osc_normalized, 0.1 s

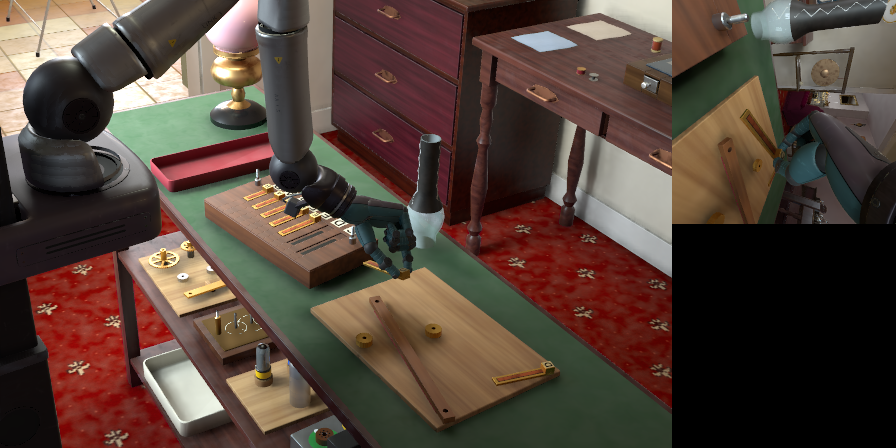R 515 -156 93, 3 -72 -70, 100 5 0, 2, tips 15 34 123, 16 60 125, 6 44 69, -10 40 61, -21 40 55. Base. Camera -311 -1161 940, 49 71 -51, 83 -56 2

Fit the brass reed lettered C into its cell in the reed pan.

[0.007, 0.075, 0.024, 0.012, 0.000, 0.156, 1.00, 0.000, 0.000, 0.000, 0.000, 0.000, 0.000, 0.000, 0.000, 0.000, 0.000, 0.000, 0.000, -0.001, 0.000, -0.007, 0.000, 0.000, 0.000]
